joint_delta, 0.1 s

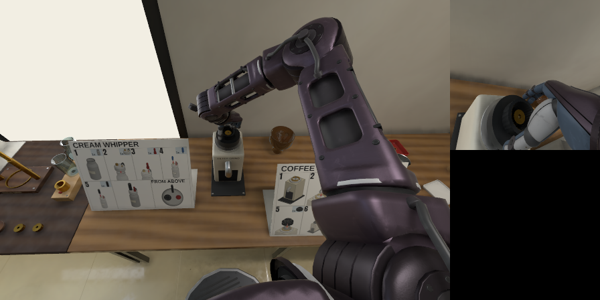R joints 108 26 -139 92 73 -70 131, 558 -215 271, -1 0 -100, 50 -87 0, 73, tips 13 -5 104, 20 81 106, 5 81 105, -9 35 49, -19 33 45. Torso joints 775. Base. Head -22 51. Camera 122 -29 750, 58 -23 -78, -37 -93 0

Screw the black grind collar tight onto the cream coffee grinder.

R463634583588303585278498t500502501i500499500m500500500r500499503l501500503 T503 B500500500
